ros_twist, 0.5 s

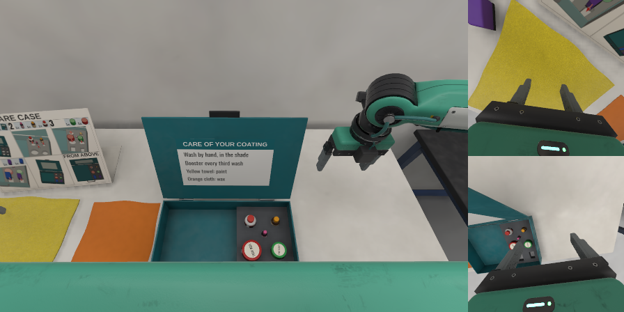R 429 -272 324, 1 -1 -100, 1 -100 1, 100. L 387 798 94, 0 -1 -100, 42 -91 1, 62. Base. Head 0 54. Camera 127 1 789, 58 0 -82, 0 -100 0

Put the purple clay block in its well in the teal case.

right_twist: {linear: {x: 0.000, y: 0.003, z: 0.001}, angular: {x: 0.00, y: 0.00, z: 0.00}}
right_gripper: {position: 0.100}
left_twist: {linear: {x: 0.000, y: 0.003, z: -0.002}, angular: {x: 0.00, y: 0.00, z: 0.00}}
left_gripper: {position: 0.062}
cmd_vel: {linear: {x: 0.040, y: 0.263}, angular: {z: -0.007}}
head: {pan: 0.00, tilt: 0.00}
